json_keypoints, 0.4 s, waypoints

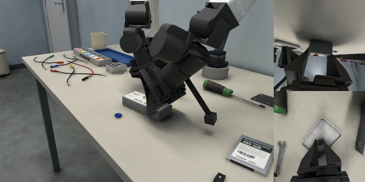R 273 1 22, -18 30 -94, 92 38 -6, 19. L 395 110 21, 13 -70 -71, 99 16 2, 56. Camera 739 499 292, -53 -75 -39, -81 58 0
{"right": {"points": [295.4, -34.9, 134.3, 255.5, -6.1, 23.2, 291.3, 8.4, 20.8]}, "left": {"points": [379.5, 193.4, 105.7, 431.9, 116.0, 21.5, 357.4, 103.7, 20.2]}}

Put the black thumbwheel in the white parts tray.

{"right": {"points": [294.9, -34.5, 130.8, 250.7, -7.2, 19.8, 296.5, 11.5, 17.2]}, "left": {"points": [380.2, 193.5, 105.8, 442.1, 117.4, 22.1, 348.8, 102.5, 19.9]}}
